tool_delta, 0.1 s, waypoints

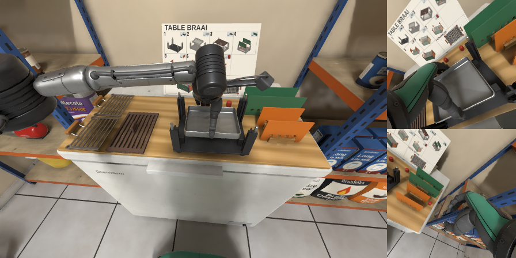R 411 135 262, 0 100 0, 9 0 100, 36, tips 15 21 124, 24 72 125, 6 73 125, -10 41 66, -21 39 60. L 50 307 339, 1 100 -2, -7 -2 -100, 96, tips 15 21 119, 21 -112 121, 4 -111 123, -12 -111 119, -28 -104 102. Base. Head 5 36. Camera 400, -1 72 70, 100 2 0

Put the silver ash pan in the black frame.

R500500500500500500501t500500500i499500500m500500500r500500500l500500499 L499499517501502500500t497478505i500522506m501513502r501507502l500500501 B500500500 E501501
